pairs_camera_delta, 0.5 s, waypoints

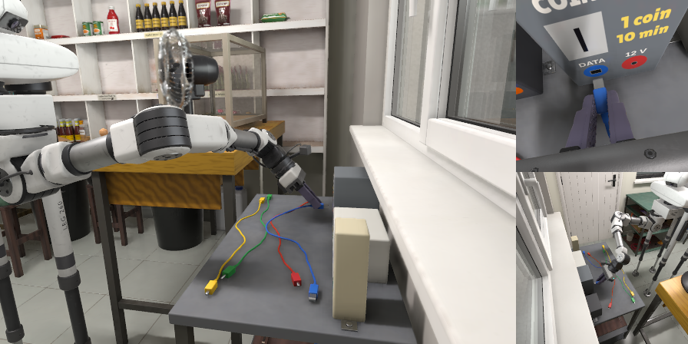R 162 86 923, 67 74 1, -22 22 -95, 14. Base. Camera 1095, -3 -97 -23

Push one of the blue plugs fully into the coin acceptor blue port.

position x=+17 y=+2 z=-3 rotation rx=+0.3 ry=-0.1 rz=+0.4 grip=-13 | base forward=+0 left=+0 turn_left=+0.0
